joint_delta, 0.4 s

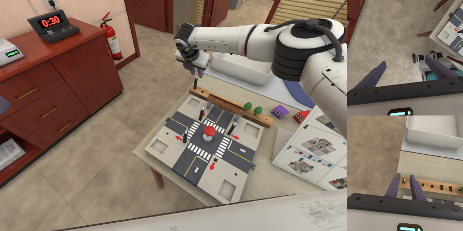R joints 91 9 -112 49 -108 71 -91, 703 -197 916, 40 -35 -85, -65 -76 0, 32. L joints -8 123 32 113 129 -95 36, 340 334 1163, 0 0 -100, 0 -100 0, 128. Torso joints 384. Base. Camera 144 -9 1345, 60 -8 -80, -13 -99 0

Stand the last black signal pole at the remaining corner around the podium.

R456484488465484464509500 B500500500
